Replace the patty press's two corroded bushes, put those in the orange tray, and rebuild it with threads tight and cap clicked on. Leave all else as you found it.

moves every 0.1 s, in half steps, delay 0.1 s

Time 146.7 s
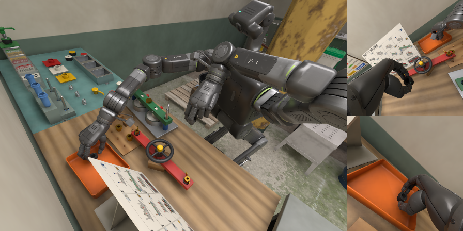C542 R434643340488598483445480419035t516522624i524571625m506572625r490542558l478541553e480593442 L524594353500600500557500582021t516472624i524435626m506437624r490457556l478458551e583535310

Rr500499504l500499503
Rl500500503
Rr500500502l500500502
Rr500500502
Rr500500502
R501484502r500500502l501500501
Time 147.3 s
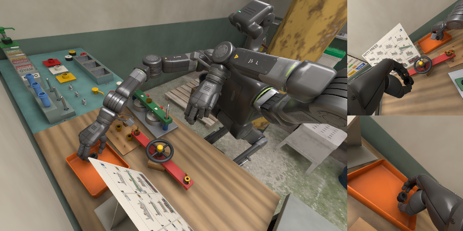C542 R435643340488598483445480419038t515521624i524573625m506573625r490541564l478540558e480593442 L524594353500600500557500582021t516472624i524435626m506437624r490457556l478458551e583535310

R503464505 Li499506499m499507497
R504440517500502498500t500496500i500503500m500503500l500499501
R509424537502504499500r500499501l500499501
R512424567503506497500
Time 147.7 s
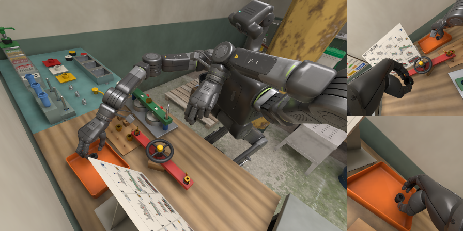C542 R435636342489598484444480420041t515519624i524575625m506575625r490541565l478539559e478588446 L524594353500600500557500582021t516471624i524434626m505437624r490457556l478458551e583535310

R517436591503506497500
R518448608503508495500
R521454614505508495500e494464606
R521454614506508493500
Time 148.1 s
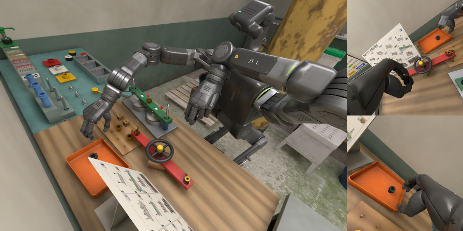C542 R438624359490599486440483422044t515517624i524576625m506576625r490540566l478539560e476581465 L524594354500600500558500582021t517471624i524434626m505438624r490457556l478458551e583535310

R521456613506508493500
R521456613506508493500
R521456613505508495500
R521454613507508496500 Lt500487497i499508498
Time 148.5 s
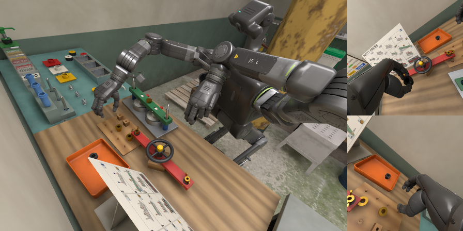C542 R441616381493599490435488425044t515517624i524576625m506576625r490540566l478539560e478576484 L524594354500600500557500582021t517471624i524434626m505438624r490457556l478458551e583535310

R521454613507508496500
R521454613506508493500
R521456613506508493500
R521456613506508493500
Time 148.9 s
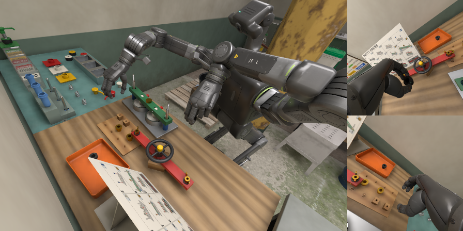C542 R445607403495600494430492429044t515517624i524576625m506576625r490540566l478539560e484574502 L524594354500600500557500582021t516471624i524434626m505438624r490457556l478458551e583535310

R521456613505508495500
R520456610505508495500
R519456606505506495500e548496565 Le500500500
R517462591505506495500
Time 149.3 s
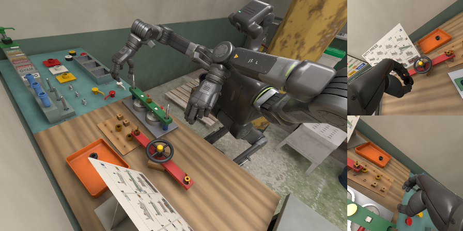C542 R449599426498600497426496432044t515517624i524576625m506576625r490540566l478539560e493574517 L524594354500600500557500582021t516471624i524434626m505438624r490457556l478458551e583535310

R514470567505504497500
R511482540
R506490518502502499500
hold
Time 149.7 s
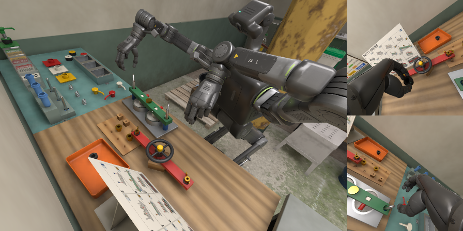C542 R451594438499600499425499434044t515517624i524576625m506576625r490540566l478539560e497574522 L524594354500600500557500582021t516471624i524434626m505438624r490457556l478458551e583535310

hold
hold
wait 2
R505496497
hold
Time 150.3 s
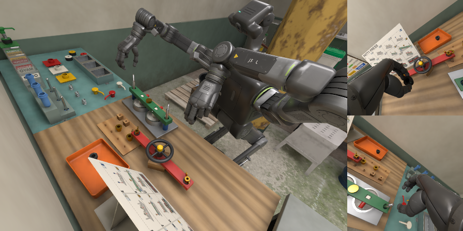C542 R451594438500600500424500435044t515517624i524576625m506576625r490540566l478539560e497574522 L524594354500600500557500582021t516471624i524434626m505438624r490457556l478458551e583535310

hold
hold
R505506479500496500500t500503501i500497500m500497500 L485506492500504500500
R509516457500492500500t500504500i500498500m500498500 L464514487500508500500
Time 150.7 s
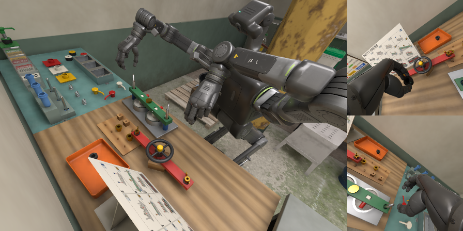C542 R451594437500600500425500434043t515517624i524576625m506575625r490540566l478539560e497574521 L523594354500600500558500581021t516472624i524434626m505438624r490457556l478458551e583535309

R514532429500486500500t500509499i500496499m500496499r500501498l500500498 L437526478500512500500
R516540411500482500500t500502500i500499500m500499500r500501500l501500500 L420532474500514500500
R518544402500480500500t500499500r500500501 L408538471500516502500e460532496
R517544397500480500500l500500501 L404540472500518502500t499487496m501506497e459532498
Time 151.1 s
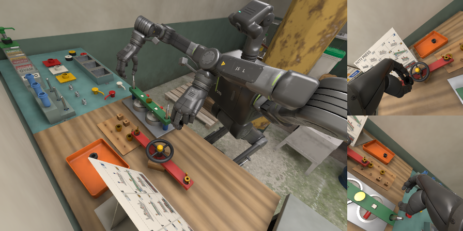C542 R454602421500600500433500426036t515522624i524573625m506573625r490541566l479539559e490574513 L508600349501600500565499576021t516472624i524434626m505438624r490457556l478458551e576541308

R519546398500480500500 L404540472500518502500e459534500
R522546396500478502500e462500429 L404540472500518502500e456538501
R520546396500478502500e463502425 L404540472500518502500e456540501
R520546396498478501500e466506419 L402540471500518502500e456542503
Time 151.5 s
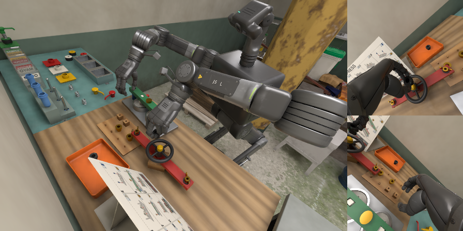C542 R457611401500600500444500417038t515521624i524573625m506573625r490540566l478539560e482573498 L489609343501600500574499567021t515472624i524435626m506437624r490457556l478458551e567548308

R519546398498480500500 L402540471501518502500e452542511
R519546400500480500500 L402540471501518502500t502486496e453542513
R519546400500480500500 L402538471500520502500
R518546402500480502500 L402538471500520502500
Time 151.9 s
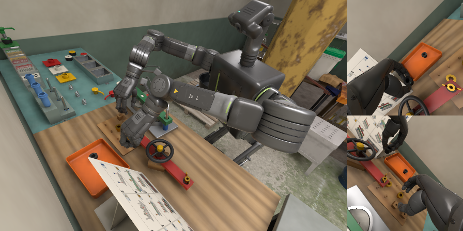C542 R460621381500600501456501410038t515521624i524573625m506573625r490540566l478539560e477576481 L470617337501600500582499558021t515472624i524435626m507437624r490457556l478458551e558556311

R517554416498484501500 L404538472500518502500
R513560433498486501500 L405540474499518504500
R507558463 L417542477499516504500e450550535
R506546485 L434544484500512502500
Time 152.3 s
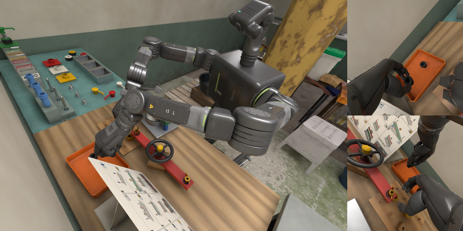C542 R463632367500600500465500406038t515521624i524573625m506573625r490540566l478539560e475582469 L451626332501600500588499547021t515472624i524435626m507437623r490457556l478458551e548567317

R505526497 L459540490501506502500
R502506500500500500500 L482536498501504502500
R502498500 L496522499
hold
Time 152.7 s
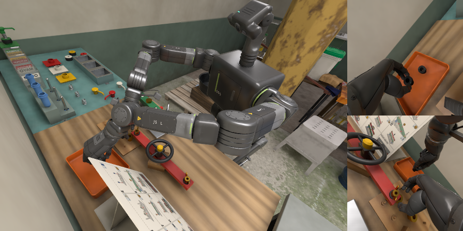C542 R463636367500600500465500406038t515521624i524573625m506573625r490540566l478539560e475584468 L446633330500600500590499544021t515472624i524435626m507437623r490457556l478458551e544573319

Lt503486496i498507498
hold
hold
hold
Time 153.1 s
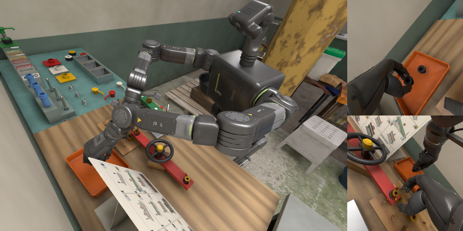C542 R463636367500600500465500406038t515521624i524573625m506573625r490540566l478539560e475584468 L446634330500600500590500544021t517472624i523434626m506438623r490457556l478458551e544573319

hold
L502494499
R501498502
hold
Lt500487496m500505498
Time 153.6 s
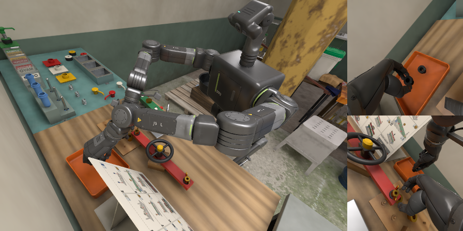C542 R463636367500600500465500406038t515521624i524573625m506573625r490540566l478539560e475584469 L446633330500600500590500544021t517472624i523434626m506438623r490457556l478458551e544573319

hold
hold
R502512500 L504510501
R502526499t500502500i500497500m500497500 L502522499
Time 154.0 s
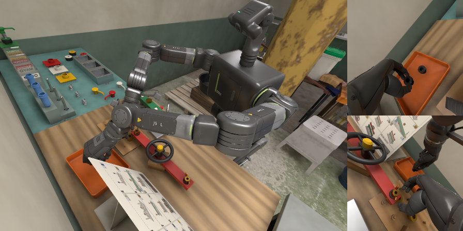C542 R463636367500600500465500406038t515521624i524573625m506573625r490540566l478539560e475584469 L446633330500600500590500544021t516472624i523434626m507437623r490457556l478458551e544573319

R502536500t500504500i500495500m500495500 L502534499
R502530500t500504500i500495500m500495500 L500534498
R504518501t500504500i500495500m500495500 L502532500
Rt500503500i500495500m500495500 L502524500498498501500t500490497i499505498m500504498
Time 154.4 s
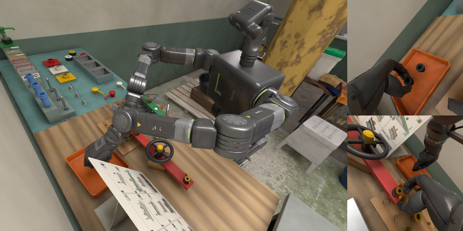C542 R463642367500600500465500406029t515524624i524568625m506568625r490540566l478539560e475587468 L446640330500600500590500544021t516472624i523434626m507437623r490457556l478458551e543577319

Rt500503500i500495500m500495500 L504514501t500497499i500502499m500501499
Rt500499500i500494500m500497500 L503506503500500500500t500501500i500499500m500499500e497500505
Rt500503499i500498499m500498499r500500499 L502498500t500501500i500499500m500499500
Rt501510498i499497499m500497498r500500497l501501498 Lt500501500i500498500m500498500
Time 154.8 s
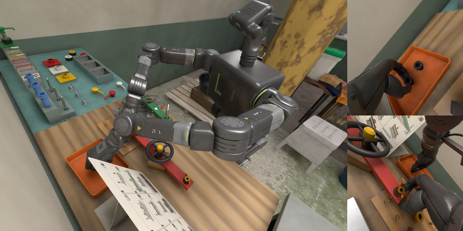C542 R463643367500600500465500406025t515524624i524563626m506564626r490540566l478539560e475587468 L446643330500600500589500545024t516473624i524433626m507436623r490457556l478458551e543577319

Rt501514497i499497499m500496498 Lt500502500i500497500m500497500
Rt501510498i499497499r500500497l501500497 Lt500506500i500493500m500494501r500501501l500501501
Rt501510498i499495498m500495498r500500497l500500497 Lm500493501r500501502l500500503
Rr500500497 Lt499504500m500494501r500502506l500501504
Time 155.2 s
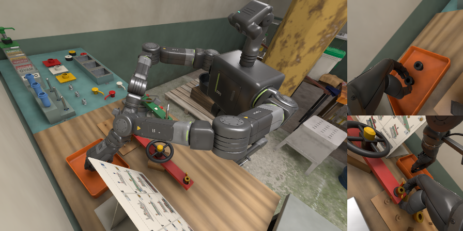C542 R463643367500600500465500406023t515527624i524565626m506564625r490540563l479539557e475587468 L446643330500600500589500545032t516477624i524428626m507432624r490458556l478459552e543577320

Rr500500497l500500498 Li500500499m500497501r500501504l501503504
Rr500500497l501501498 Li500501500m500498501l501502505
Lr500500502
Rr500501497l500501498
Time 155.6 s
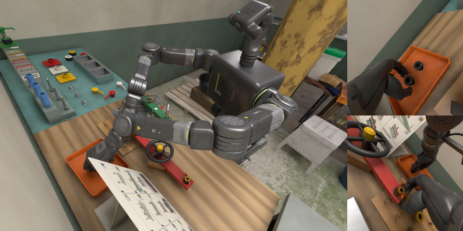C542 R463643367500600500465500406023t515527624i524564625m506564625r491540559l479540554e475587468 L446643330500600500589500545038t515480624i523427625m507427625r490459561l478461557e543577320

Lr500500502l501500502
Lr500500502
Rr499501499l500501498 Lr500500502
Lr500500502
R497494503
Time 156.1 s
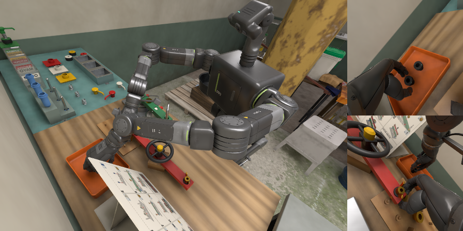C542 R463643367500600500465500406023t515527624i524564625m506564625r490541557l478541551e475587468 L446643330500600500589500545038t515480624i523427626m507427625r490459564l479461560e543577320

R492490508t500510498r500502499 Lr500500501
R483488512
R477488517 L502494500
R480478514 L501474502
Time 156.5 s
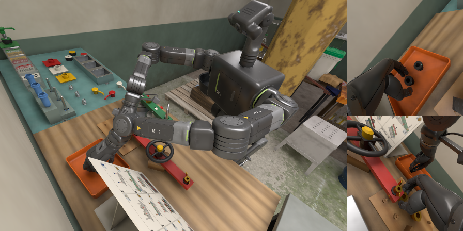C542 R461642368500600500465500406023t515526624i524564625m506564625r490543556l478542551e475587470 L446643330500600500589500545038t515480624i523427626m507427625r490459565l479461560e543577320

R487466509t501512497i499495499m500494498 L503452505500502500500
R495460505t501514497i499494499 L505434522500510500500
R499462506m499493498 L506432541500520500500
R500458508t501514496i499493498 L505446561500530500500
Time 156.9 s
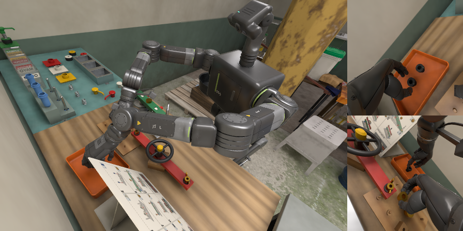C542 R458636370500600500465500406022t515527624i524564625m507564625r490543556l478542551e475584471 L446634332500600500591500541038t515480624i523427626m507427625r490459565l479461560e544572319

R500454515500502500500 L506464574500536500500e498486508
R500454535500508500500 L506476584500540500500e495492511
R498454557500514500500 L505474586500542500500e492492515
R495452579500518500500e513474571 L507476586500542500500e488500516
